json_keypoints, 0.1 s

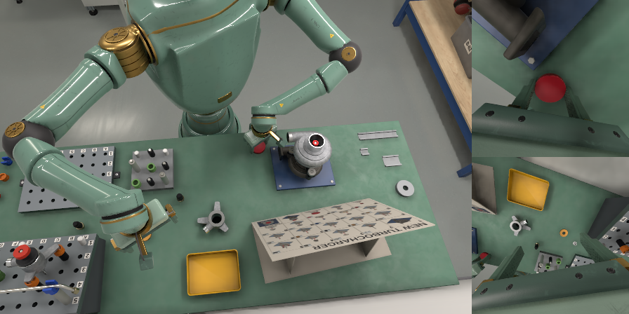R 462 -421 285, 0 0 -100, 0 -100 0, 110. L 325 26 14, -1 0 -100, 1 -100 0, 55. Base. Camera 683 -345 1014, -33 25 -91, 58 81 1
{"right": {"points": [461.3, -421.7, 405.4, 461.8, -356.3, 285.6, 461.3, -486.3, 285.1]}, "left": {"points": [325.7, 25.9, 133.9, 325.1, -11.9, 13.9, 324.0, 63.5, 13.9]}, "base": [0.0, 0.0, 0.000]}

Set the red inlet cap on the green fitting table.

{"right": {"points": [461.4, -421.6, 405.2, 461.9, -356.1, 285.5, 461.4, -486.1, 284.9]}, "left": {"points": [326.0, 26.5, 131.8, 325.6, -5.2, 11.8, 324.6, 57.8, 11.8]}, "base": [0.1, 0.0, 0.000]}
